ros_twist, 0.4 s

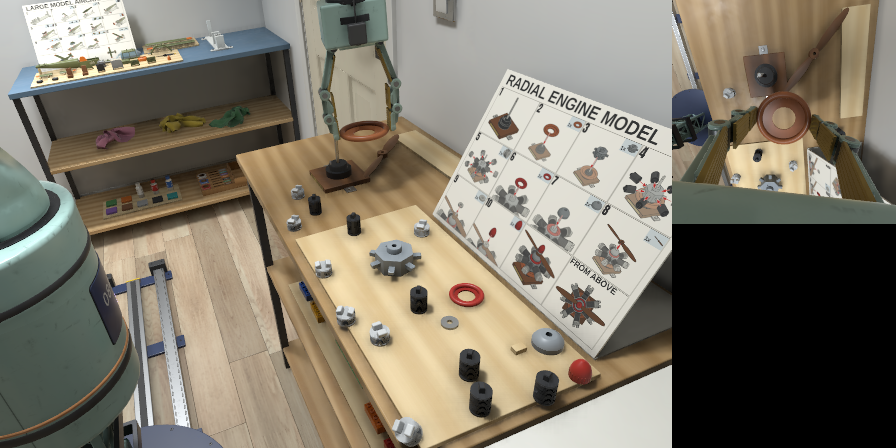R 679 178 955, 3 -4 -100, 97 -24 4, 103. Camera 292 -753 1353, 26 80 -53, 93 -36 -9

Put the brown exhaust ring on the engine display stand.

twist: {linear: {x: -0.072, y: 0.174, z: 0.038}, angular: {x: 0.09, y: 0.02, z: 0.15}}
gripper: {position: 0.102}
